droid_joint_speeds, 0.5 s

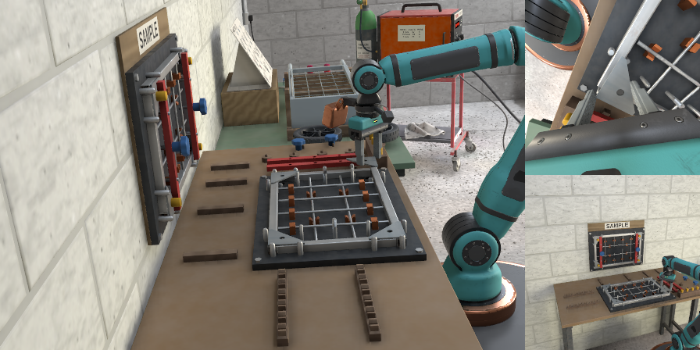R joints -4 -31 130 0 81 45, 341 17 73, 1 0 -100, 66 75 0, 61. Camera 380 1728 663, 14 -93 -34, -99 -12 -8

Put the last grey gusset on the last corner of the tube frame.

[-0.02, -0.01, 0.02, -0.01, -0.01, 0.01, 0.54]
